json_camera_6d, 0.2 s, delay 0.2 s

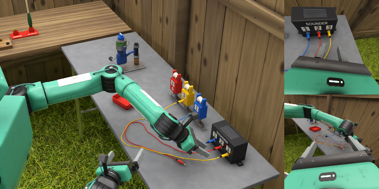R -54 204 1355, 34 -48 81, 88 -14 -46, 110. L 245 217 1552, 75 50 44, 11 56 -82, 40. Base. Camera 1153, 0 -82 -57
{"right": {"position": [-0.054, 0.204, 1.355], "rotation": [-0.330, -0.867, -0.373, 0.879, -0.138, -0.456], "gripper": 0.110}, "left": {"position": [0.245, 0.217, 1.552], "rotation": [0.653, -0.661, -0.368, 0.106, 0.561, -0.821], "gripper": 0.040}, "base": [0.000, 0.000, 0.000]}

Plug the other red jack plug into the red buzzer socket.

{"right": {"position": [-0.054, 0.203, 1.356], "rotation": [-0.331, -0.867, -0.372, 0.879, -0.139, -0.457], "gripper": 0.110}, "left": {"position": [0.187, 0.203, 1.567], "rotation": [0.640, -0.556, -0.530, -0.195, 0.550, -0.812], "gripper": 0.040}, "base": [0.000, 0.000, 0.000]}
